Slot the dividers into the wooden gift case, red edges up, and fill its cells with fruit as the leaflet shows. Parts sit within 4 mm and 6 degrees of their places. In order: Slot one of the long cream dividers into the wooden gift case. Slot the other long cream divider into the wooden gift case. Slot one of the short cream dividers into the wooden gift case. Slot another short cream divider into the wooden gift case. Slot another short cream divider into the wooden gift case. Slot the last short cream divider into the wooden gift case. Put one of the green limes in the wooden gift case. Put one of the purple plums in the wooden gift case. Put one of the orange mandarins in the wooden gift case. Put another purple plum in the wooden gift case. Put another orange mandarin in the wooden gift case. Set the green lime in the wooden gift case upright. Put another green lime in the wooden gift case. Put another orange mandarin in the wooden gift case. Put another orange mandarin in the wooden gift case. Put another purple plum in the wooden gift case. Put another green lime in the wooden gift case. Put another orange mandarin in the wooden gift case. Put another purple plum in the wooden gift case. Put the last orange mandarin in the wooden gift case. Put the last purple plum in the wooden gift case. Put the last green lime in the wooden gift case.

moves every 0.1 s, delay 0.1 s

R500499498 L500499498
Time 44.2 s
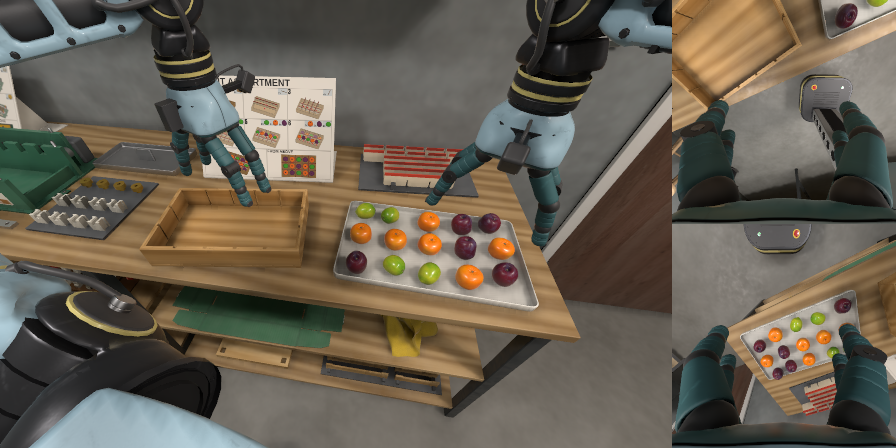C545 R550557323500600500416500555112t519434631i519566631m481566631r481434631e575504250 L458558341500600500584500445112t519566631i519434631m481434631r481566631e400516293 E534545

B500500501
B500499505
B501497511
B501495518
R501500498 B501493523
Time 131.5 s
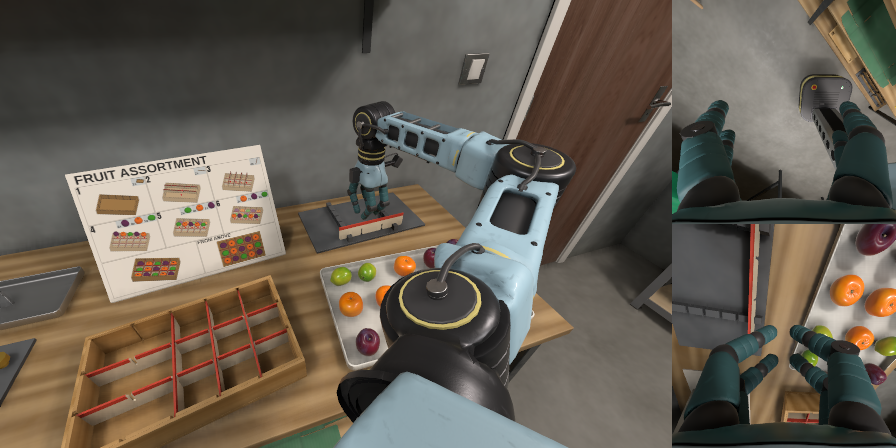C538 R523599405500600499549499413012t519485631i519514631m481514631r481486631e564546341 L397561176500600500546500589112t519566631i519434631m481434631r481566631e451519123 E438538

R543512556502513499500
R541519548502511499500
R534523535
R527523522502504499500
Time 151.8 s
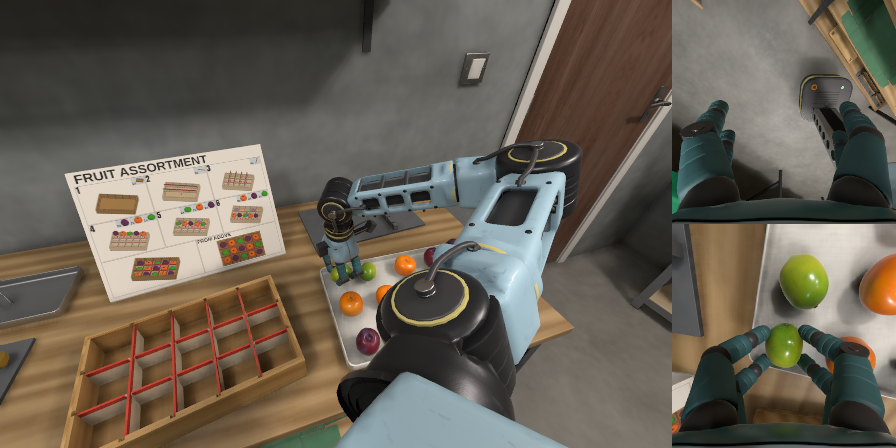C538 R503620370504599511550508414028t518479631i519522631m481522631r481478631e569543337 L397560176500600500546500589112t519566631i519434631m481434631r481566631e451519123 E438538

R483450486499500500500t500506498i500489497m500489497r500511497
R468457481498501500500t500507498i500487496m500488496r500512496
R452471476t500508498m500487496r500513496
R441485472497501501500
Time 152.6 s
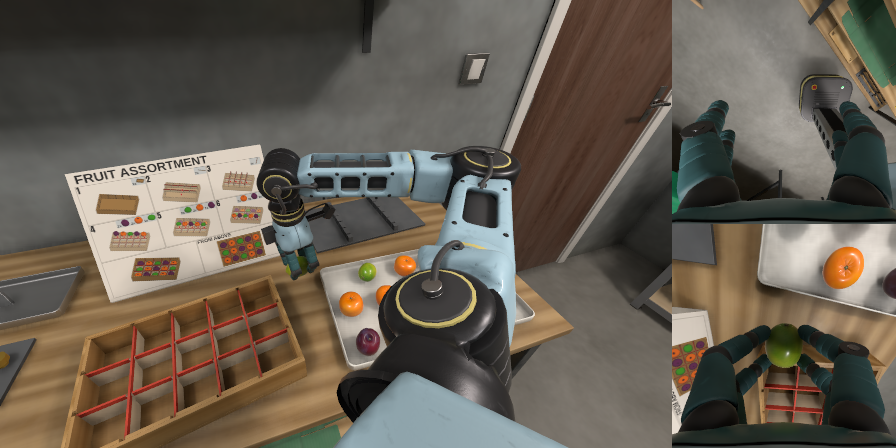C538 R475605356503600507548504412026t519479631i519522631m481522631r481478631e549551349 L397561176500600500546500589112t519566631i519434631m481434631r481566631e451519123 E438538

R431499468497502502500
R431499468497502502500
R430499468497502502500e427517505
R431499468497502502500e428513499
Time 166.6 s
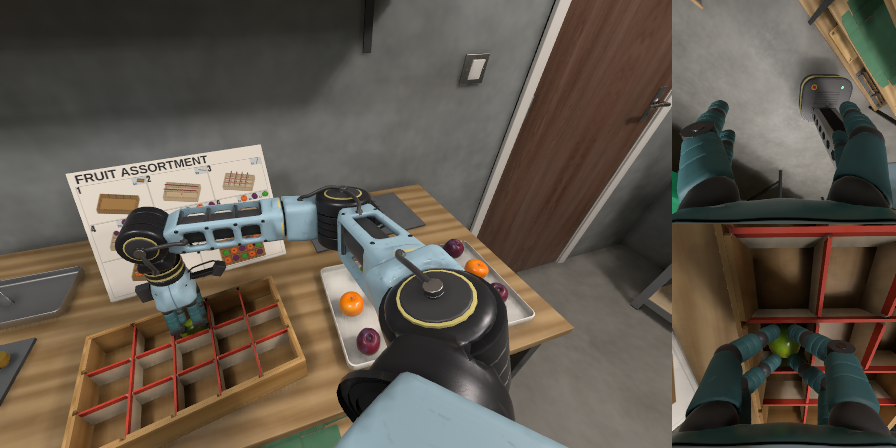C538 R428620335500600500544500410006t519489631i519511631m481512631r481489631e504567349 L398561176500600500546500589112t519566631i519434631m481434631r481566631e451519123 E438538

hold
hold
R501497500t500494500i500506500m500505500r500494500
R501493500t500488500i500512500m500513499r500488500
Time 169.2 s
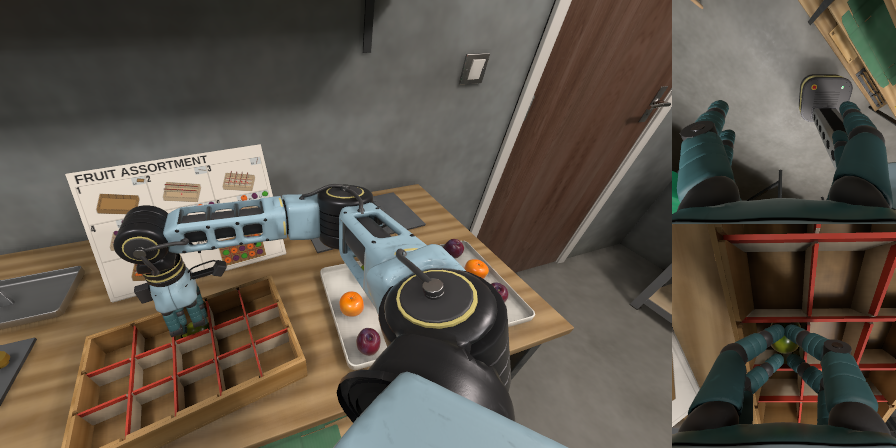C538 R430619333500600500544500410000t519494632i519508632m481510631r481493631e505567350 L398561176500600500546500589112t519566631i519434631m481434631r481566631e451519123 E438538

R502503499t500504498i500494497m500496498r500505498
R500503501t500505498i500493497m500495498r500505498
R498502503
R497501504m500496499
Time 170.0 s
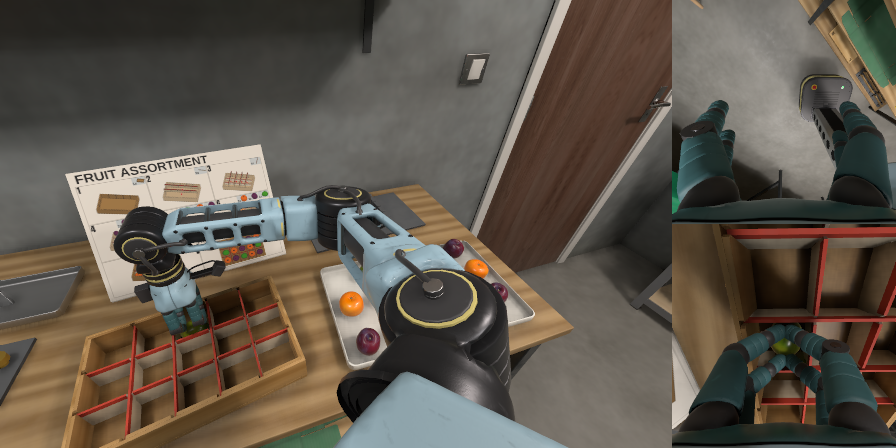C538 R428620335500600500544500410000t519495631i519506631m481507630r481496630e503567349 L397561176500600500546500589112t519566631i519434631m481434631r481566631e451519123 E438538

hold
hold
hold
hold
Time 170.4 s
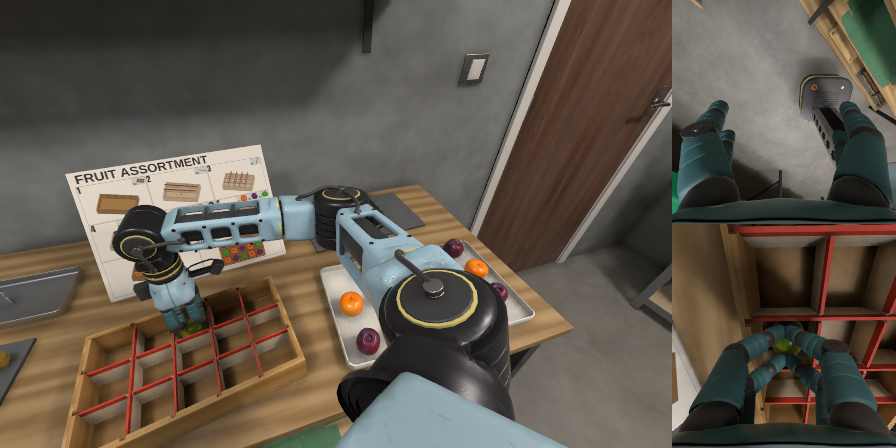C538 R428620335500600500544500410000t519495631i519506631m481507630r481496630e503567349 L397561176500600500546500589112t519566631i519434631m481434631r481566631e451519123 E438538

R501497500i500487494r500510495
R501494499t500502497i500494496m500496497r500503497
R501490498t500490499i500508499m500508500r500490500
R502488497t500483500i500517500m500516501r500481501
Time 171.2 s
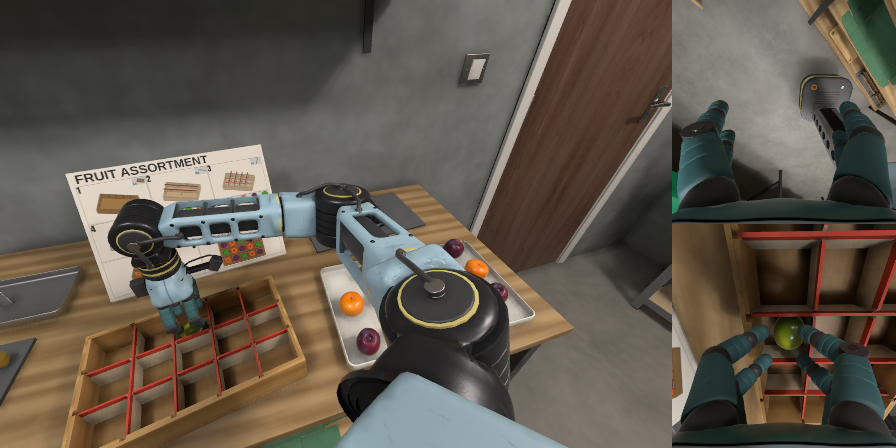C538 R428617335500600500544500410031t519476631i519524631m481523631r481477631e503566349 L398561176500600500546500589112t519566631i519434631m481434631r481566631e451519123 E438538

hold
R501499499t500501500i500499500m500499500r500501500
Rm500499500
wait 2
R501501500t500506500i500494500m500494500r500505500
R502502499t500512500i500488500m500488500r500511500
R503503498t500509500i500491500m500492500r500509500
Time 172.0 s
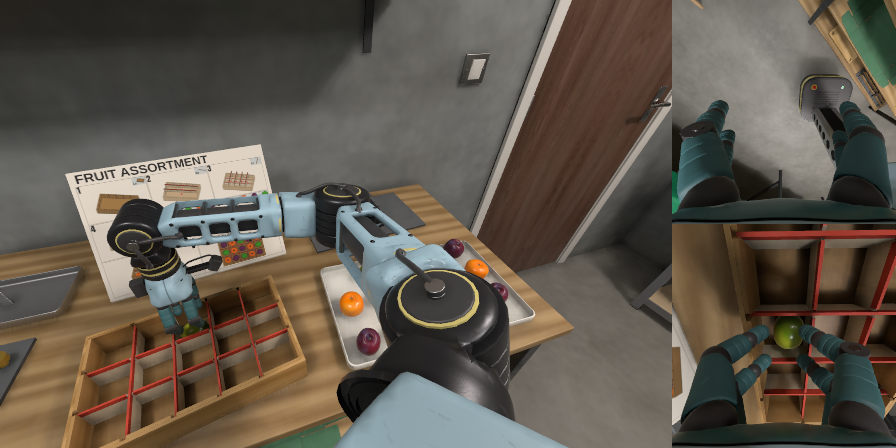C538 R428617334500600500544500410025t519480631i519521631m481520631r481479631e503566349 L398561176500600500546500589112t519566631i519434631m481434631r481566631e451519123 E438538

R503503498t500504498i500494498m500494498r500506498
R503504498t500503500i500496500m500497500r500503500
R503504498t500503499i500496499m500496499r500503499
R503504498t500506499i500492498m500492498r500507498
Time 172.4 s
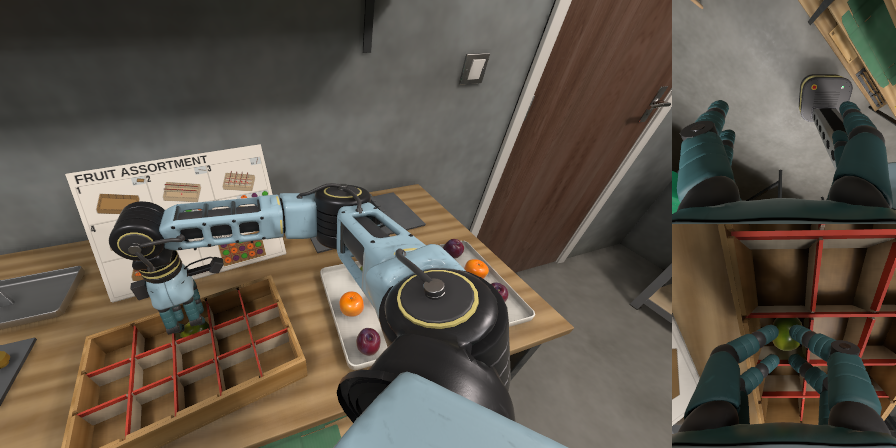C538 R429618334500600500544500410009t519488631i519512630m481512630r481487630e504567349 L398561176500600500546500589112t519566631i519434631m481434631r481566631e451519123 E438538

R503504498t500501501i500499501m500499501r500501501
R503504498t500501500i500498500m500498500r500501500
R503504499t500498501i500503502m500503502r500498502
R502504499i500502501m500502501
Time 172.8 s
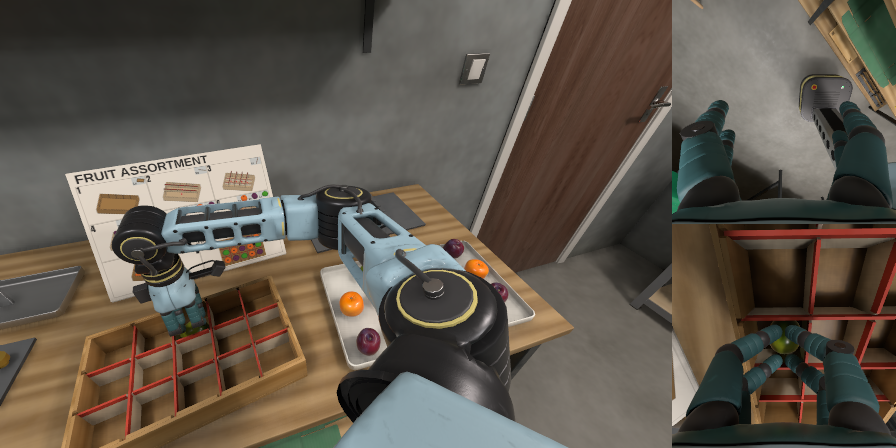C538 R429619333500600500544500410002t519490631i519509630m481509630r481490630e504567349 L398561176500600500546500589112t519566631i519434631m481434631r481566631e451519123 E438538

R502504500
R500503501i500501500m500501500
R499502503
R499501504
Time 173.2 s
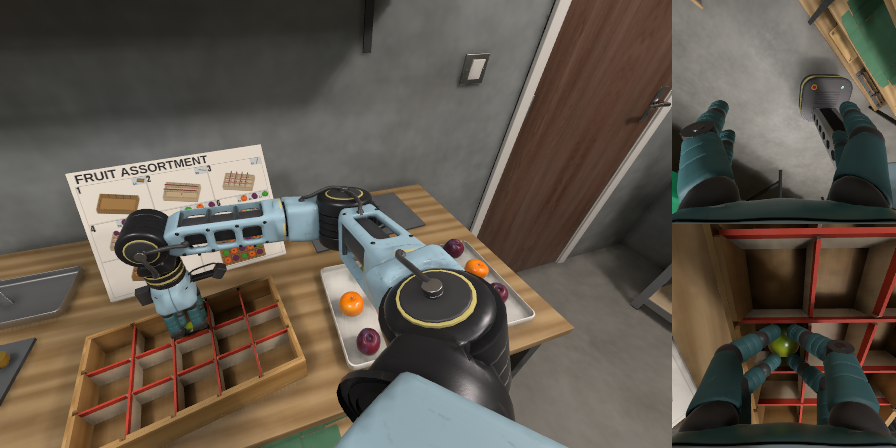C538 R429620333500600500544500410005t519489631i519511631m481511631r481489631e504567349 L398561176500600500546500589112t519566631i519434631m481434631r481566631e451519123 E438538

R498500505
R498500506
R498500506
hold
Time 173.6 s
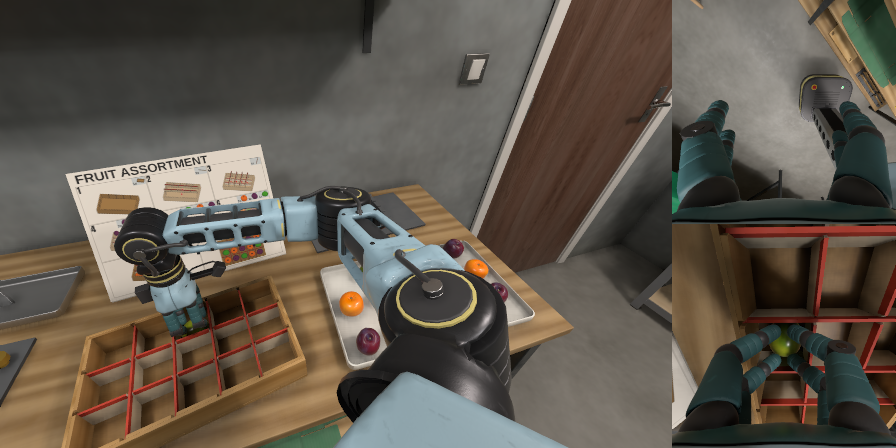C538 R428620335500600500544500410006t519489631i519511631m481511631r481489631e504567349 L397561176500600500546500589112t519566631i519434631m481434631r481566631e451519123 E438538

hold
hold
hold
R501498500t500494500i500506500m500506500r500494500
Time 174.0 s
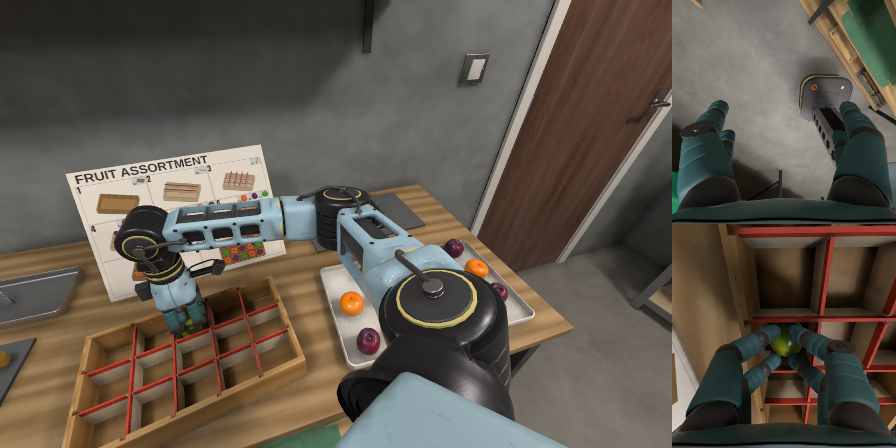C538 R428620335500600500544500410006t519489631i519511631m481511631r481489631e503567349 L397561176500600500546500589112t519566631i519434631m481434631r481566631e451519123 E438538

R501494500t500488500i500514500m500514500r500488500
R501490498i500515500m500516500
R501488497i500508500m500508500
R501491497t500496500i500502500m500502500r500495500
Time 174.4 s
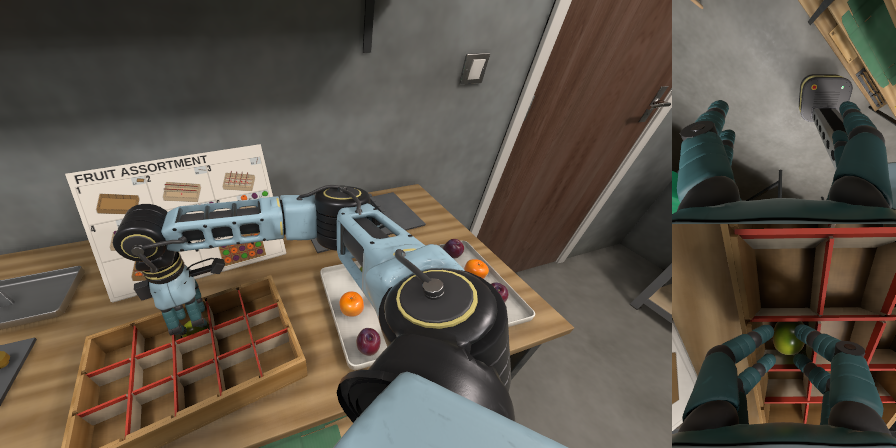C538 R428618335500600500544500410028t519479631i519523631m481524631r481479631e503567349 L398561176500600500546500589112t519566631i519434631m481434631r481566631e451519123 E438538

Rr500498500
R501497499
Rm500499500
R501499500r500501500
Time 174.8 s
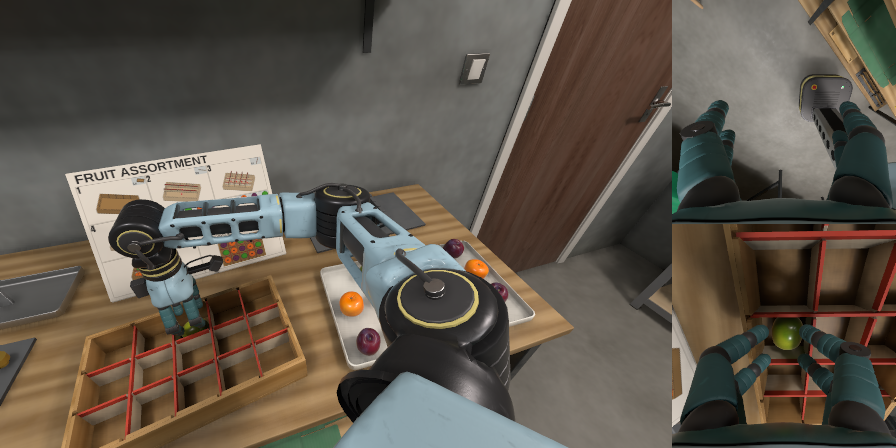C538 R428617334500600500544500410031t519477631i519523631m481524631r481476631e503566349 L398561176500600500546500589112t519566631i519434631m481434631r481566631e451519123 E438538

hold
hold
R501487500t500493500i500507500m500507500r500493500
R503475501
R510465505499498500500t500495500
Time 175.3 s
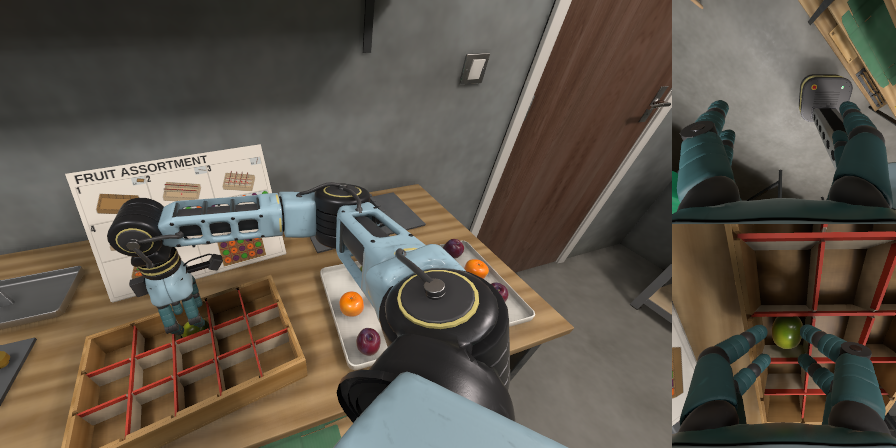C538 R428614335500600500544500410040t519472631i519527631m481527631r481473631e503565349 L398561176500600500546500589112t519566631i519434631m481434631r481566631e451519123 E438538

R519464512500495500500
R534473522499490500500i500501500
R547483531500485500500
R557492538500482500500
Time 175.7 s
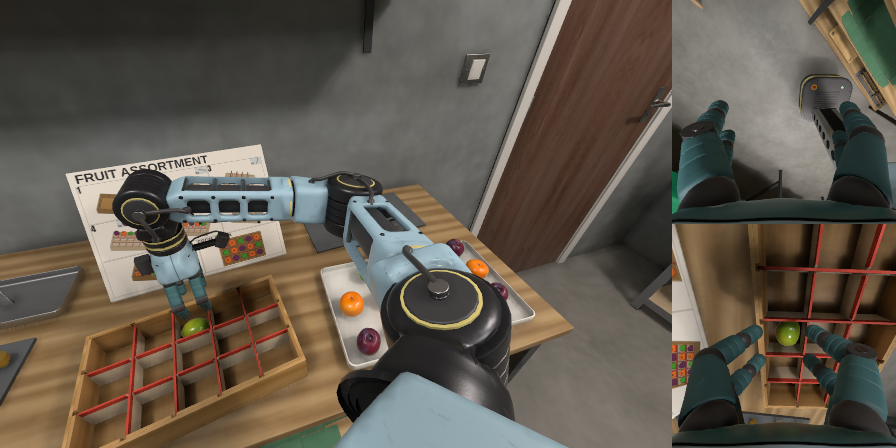C538 R436605340499600500552500414044t519470631i519530631m481530631r481470631e512561352 L398561176500600500546500589112t519566631i519434631m481434631r481566631e451519123 E438538

R561496540500481500500
R563498541500480499500
R563498541500480499500
R563498541500480499500
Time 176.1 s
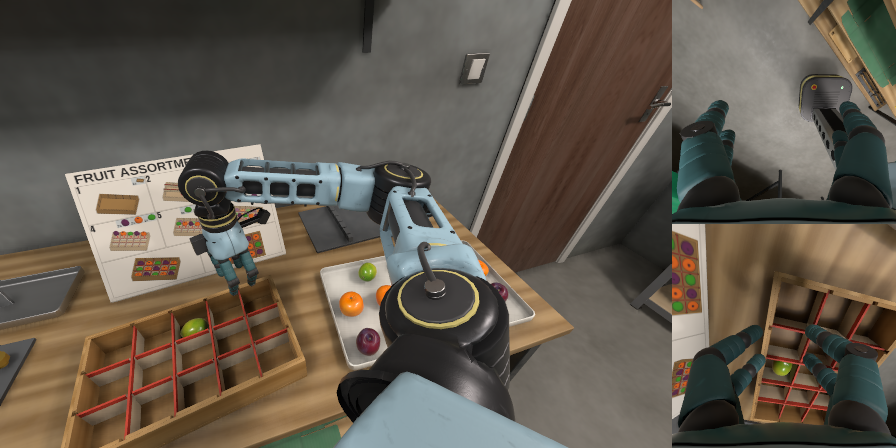C538 R454604353499600500568501427044t519470631i519530631m481530631r481470631e531558353 L397561176500600500546500589112t519566631i519434631m481434631r481566631e451519123 E438538

R564498540500480499500
R564498540500480499500
R565498538500480499500
R566498536500480499500
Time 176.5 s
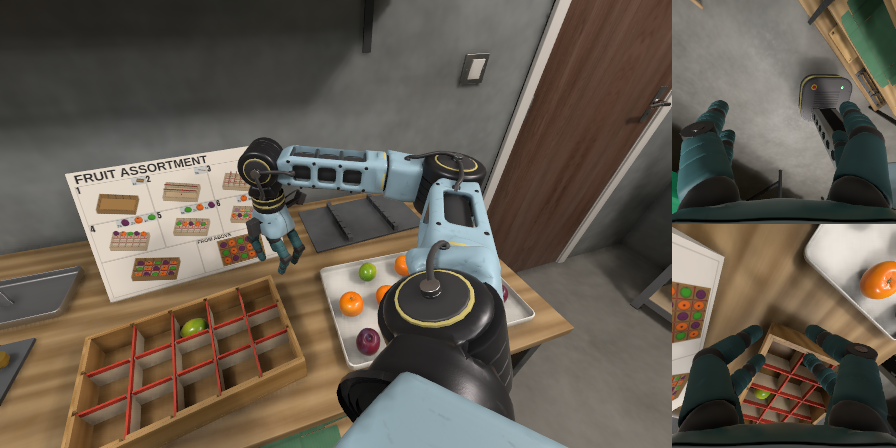C538 R474604365500600499582500443044t519470631i519530631m481530631r481470631e549551349 L397561176500600500546500589112t519566631i519434631m481434631r481566631e451519123 E438538

R567498534500480500500e547483476
R568497531500480500500
R569497528500480500500
R570498525501480499500
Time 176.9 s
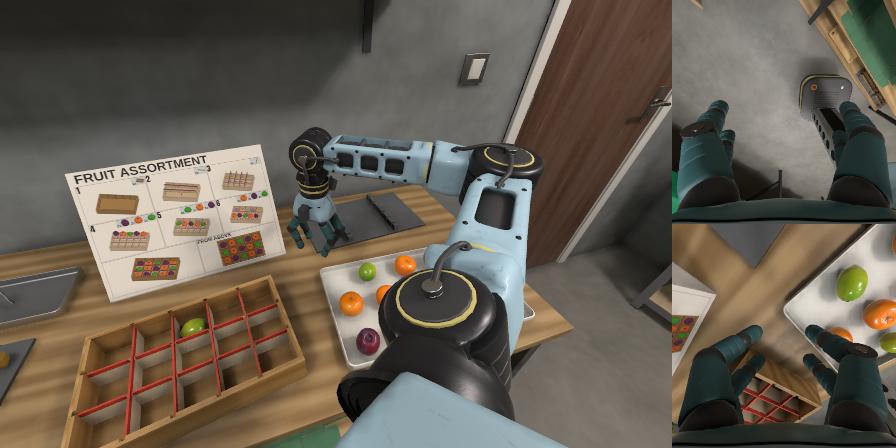C538 R494603376499600499593500462044t519470631i519530631m481530631r481470631e563546342 L397561176500600500546500589112t519566631i519434631m481434631r481566631e451519123 E438538

R571498523501480499500
R572498521501480499500
R573498518500480499500
R573497516500481500500e525494471
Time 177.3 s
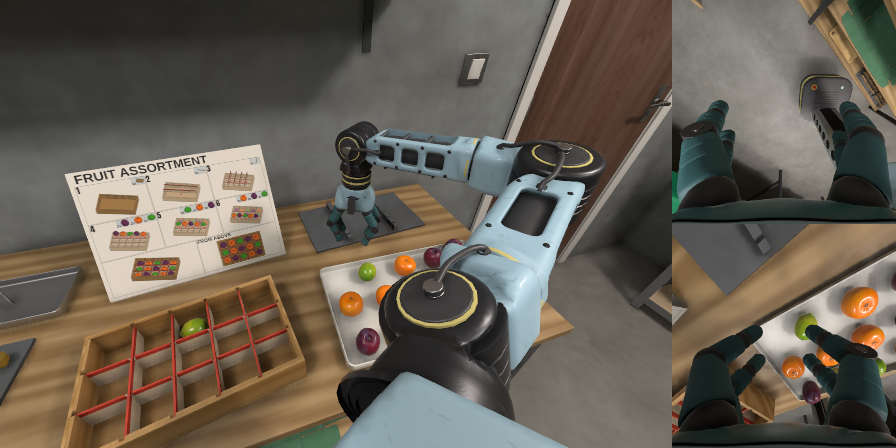C538 R516603383500600500598500483044t519470631i519530631m481530631r481470631e573542333 L397561176500600500546500589112t519566631i519434631m481434631r481566631e450519123 E438538

R573498513500481500500
R574498512500481500500
R574498511500480499500
R574498511500480499500
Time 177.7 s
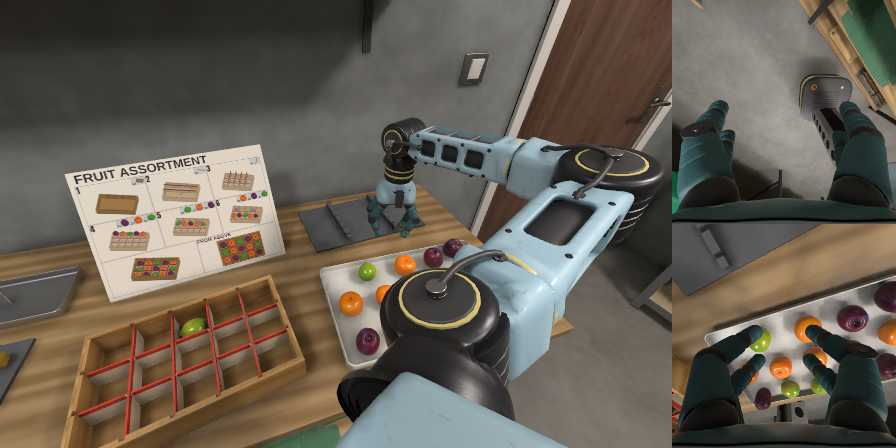C538 R538602388499600499600501503044t519470631i519530631m481530631r481470631e579540324 L397560176500600500546500589112t519566631i519434631m481434631r481566631e450519123 E438538

R574498510500480499500
R574498511501480499500e510503484
R573500510501481499500e507504490
R568506511501483499500e504507496
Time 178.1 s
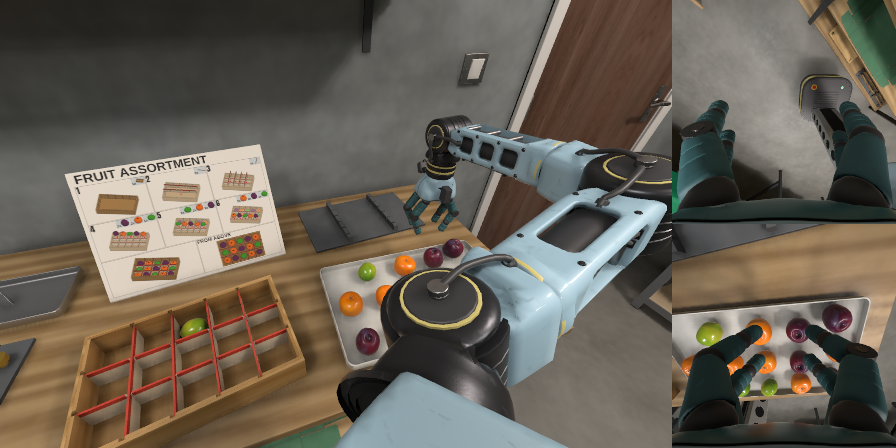C538 R561602392500600500597500524044t519470631i519530631m481530631r481470631e583540319 L397560176500600500546500589112t519566631i519434631m481434631r481566631e450519123 E438538

R561513510500486499500e501508501
R546519509500490499500e499509505
R532520508e498509506
R518515505
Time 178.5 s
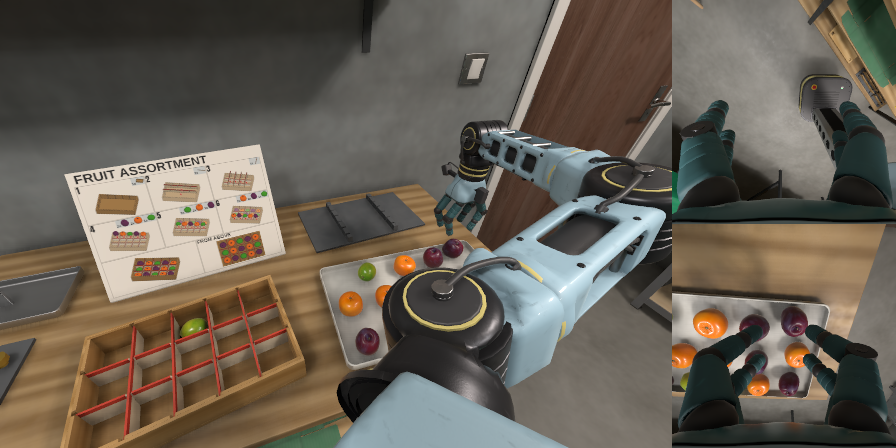C538 R577607395500600499593500536044t519470631i519530631m481530631r481470631e583543319 L397560176500600500546500589112t519566631i519434631m481434631r481566631e450519123 E438538

R508509503
hold
hold
hold
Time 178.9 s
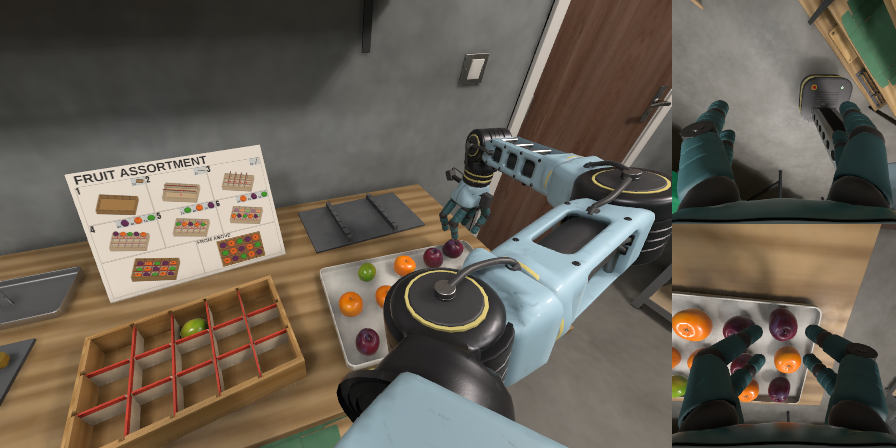C538 R580609395501600499593500537044t519470631i519530631m481530631r481470631e582544320 L397561176500600500546500589112t519566631i519434631m481434631r481566631e450519123 E438538

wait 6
R499499499
hold
hold
hold
R499511499500495501500
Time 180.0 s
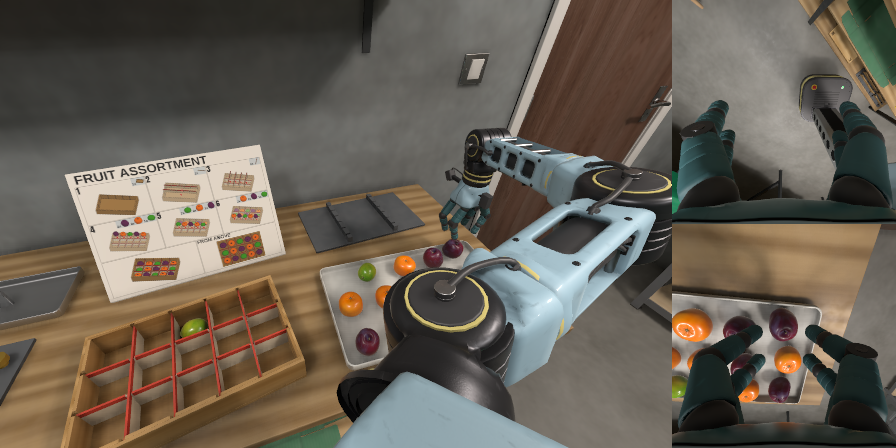C538 R579609395501600500593499537044t519470631i519530631m481530631r481470631e582544320 L397561176500600500546500589112t519566631i519434631m481434631r481566631e450519123 E438538

R499522499501491501500
R499532499501489501500
R499535499501491501500
R500532499500494500500
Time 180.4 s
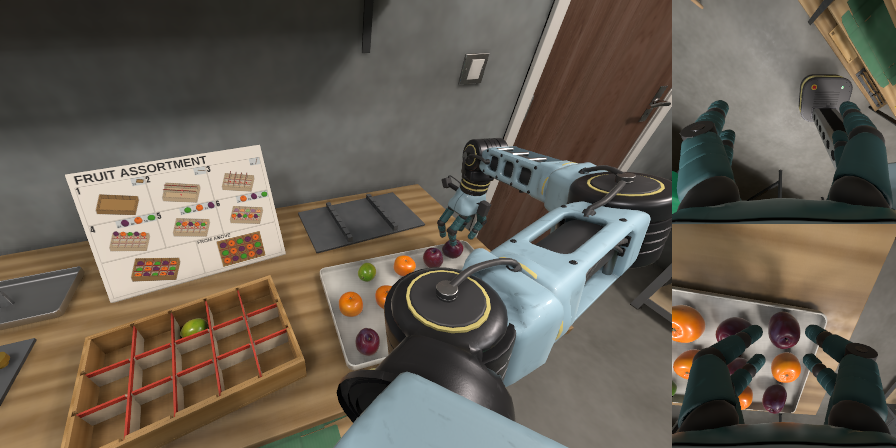C538 R579617395500600500589500545044t519470631i519530631m481530631r481470631e582546321 L397561176500600500546500589112t519566631i519434631m481434631r481566631e450519123 E438538

R500525499
R500516499
hold
hold
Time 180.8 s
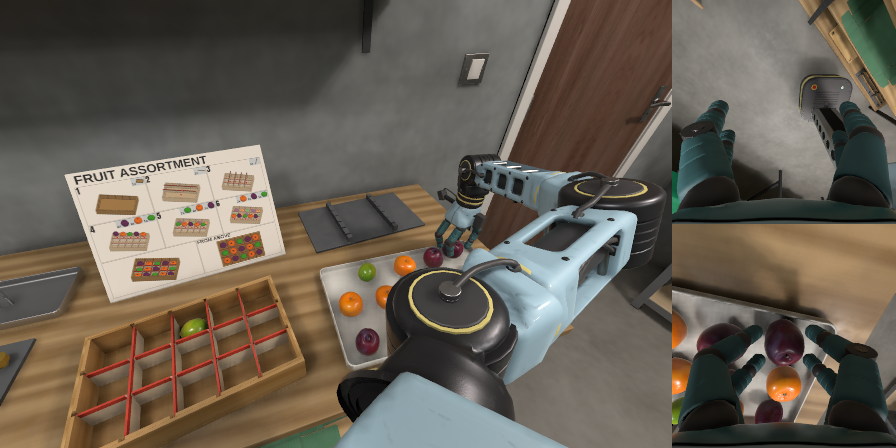C538 R579624395500600500588500548044t519470631i519530631m481530631r481470631e582548322 L397561176500600500546500589112t519566631i519434631m481434631r481566631e450519123 E438538

Rt500505500i500495500m500495500r500505500
hold
Rt500505500i500495500m500495500r500505500
Rt500505500i500495500m500495500r500506500
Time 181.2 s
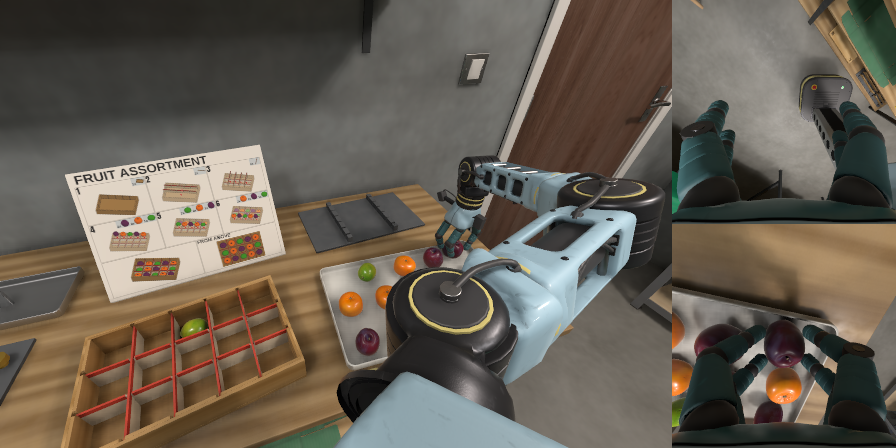C538 R579624395500600500588500548035t519475631i519526631m481526631r481474631e582548322 L397561176500600500546500589112t519566631i519434631m481434631r481566631e450519123 E438538

Rt500505500i500495500m500495500r500506500
Rt500505500i500495500m500495500r500506500
Rt500499500i500495500m500500499r500500499
Rt500502499i500495498m500494498r500505498
